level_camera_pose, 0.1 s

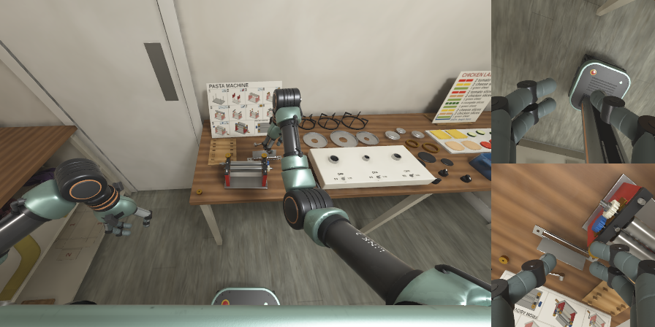R 122 489 521, 0 98 19, -80 11 -59, 34, tips 0 -26 145, 12 25 146, -12 25 146. L -337 517 191, 0 100 -4, 95 1 31, 35, tips 0 27 146, 12 -25 147, -12 -25 147. Base. Head 0 49. Camera 671, 0 76 65, 100 0 0
R531622380500598519420511441034t500500500i500500500m500500500 L416629298500600496595501531035t500500500i500500500m500500500 B500500500 E500500

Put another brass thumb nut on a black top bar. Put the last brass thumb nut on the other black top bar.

R531622380500598519438515423034 L417629294500600493593502536035
